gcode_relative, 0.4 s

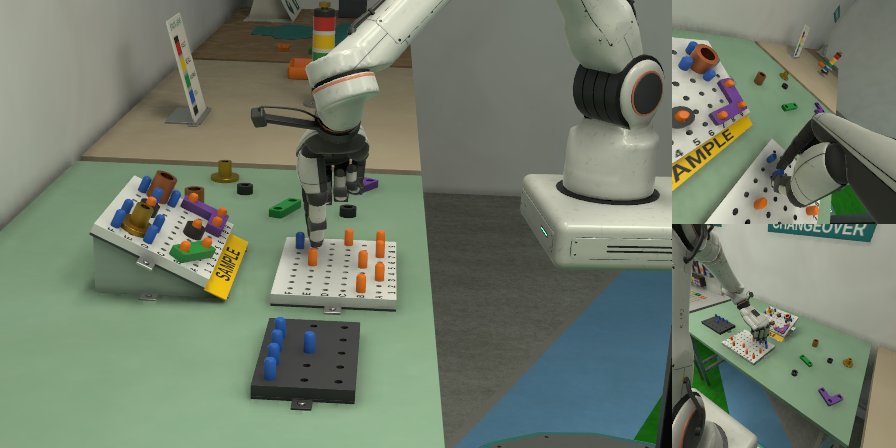R 555 174 56, -1 0 -100, 7 -100 0, 1, tips 21 50 176, 23 80 178, 9 64 89, -15 61 80, -31 60 72. Camera 595 1799 591, -4 -95 -31, -100 3 3

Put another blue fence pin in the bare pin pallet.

G91 G1 X-0.1 Y0.4 Z-5.7 A0.0 B0.0 C0.0 S0.0
